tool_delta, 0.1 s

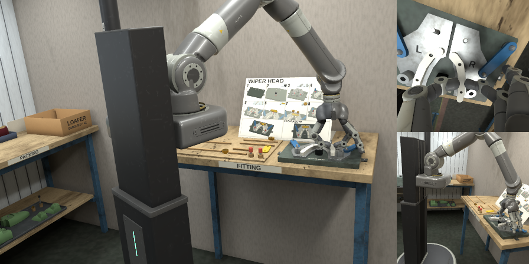R 467 471 1297, 4 100 -1, 97 -4 -24, 8, tips 0 -19 158, 30 95 176, 0 13 160, -30 94 176. Base. Camera 523, -2 27 96, 100 9 0

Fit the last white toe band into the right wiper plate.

R500500504500500500492t500507496i500499500m500489494r500500500 B500500500
